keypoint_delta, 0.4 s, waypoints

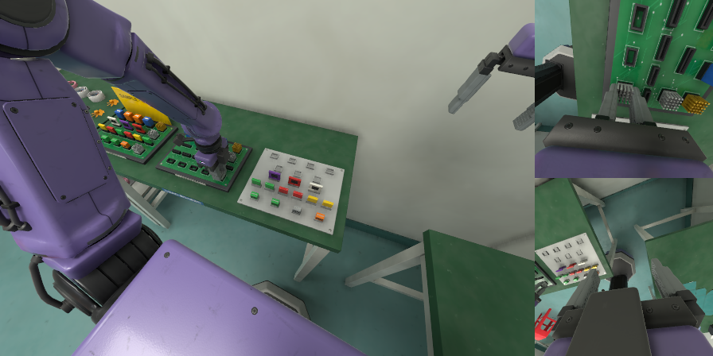R 405 221 304, 0 100 0, 89 0 -46, 94. L -156 507 379, 0 100 0, 35 0 94, 24. Camera 542, 0 82 58, 100 0 0

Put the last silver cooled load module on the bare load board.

R500500500 L500512500492500476509500521
